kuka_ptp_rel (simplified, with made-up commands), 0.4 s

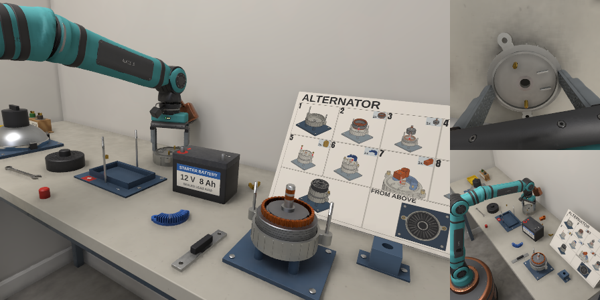R joints -13 11 92 0 76 -24, 750 159 45, 0 0 -100, -61 79 0, 96. Base. Camera 214 -583 318, 71 65 -29, 69 -72 5

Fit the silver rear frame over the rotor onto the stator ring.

PTP_REL {A1 0.02, A2 -0.61, A3 -5.75, A4 -0.03, A5 6.49, A6 -2.17}
GRIP(86.1)
